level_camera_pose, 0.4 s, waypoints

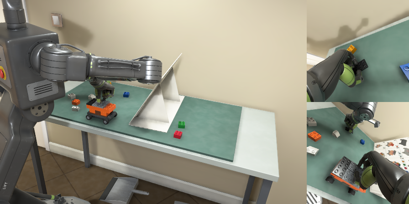R -226 599 1156, 1 100 0, 34 0 94, 7, tips 18 31 106, 18 63 108, 7 44 65, -10 43 58, -21 41 52. L -257 679 1464, 0 100 0, 10 0 -99, 11, tips 18 -29 106, 18 -65 107, 7 -44 74, -10 -41 65, -22 -39 59. Base. Camera 693, 2 45 89, 100 -4 0
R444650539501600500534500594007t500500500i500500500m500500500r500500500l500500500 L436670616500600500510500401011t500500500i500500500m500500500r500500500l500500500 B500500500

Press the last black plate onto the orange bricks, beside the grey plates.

R444650539501600500534500594005t500501500i500499499m500499500r500500499l500499500 L436670616500600500510500400005t500497500i500502501
